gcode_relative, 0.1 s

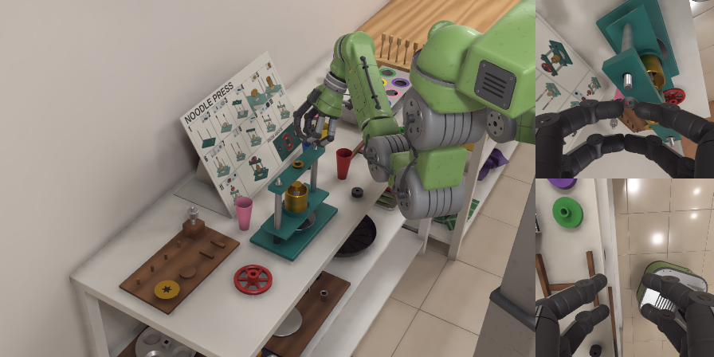R 479 -310 151, 0 0 -100, -95 -32 1, 34, tips 18 -25 147, 18 25 147, -18 25 147, -18 -25 147. L 521 116 234, 11 46 -88, -98 21 -1, 9, tips 18 16 131, 18 -9 131, -18 -6 131, -18 6 131. Base. Camera -518 1063 1216, 61 -49 -62, -62 -79 1

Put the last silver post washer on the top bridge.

T1 G91 G1 X0.0 Y0.0 Z0.0 A0.0 B0.0 C0.0 S34.5
T2 G91 G1 X-0.1 Y-3.0 Z-2.3 A-0.3 B-0.6 C-0.4 S0.0
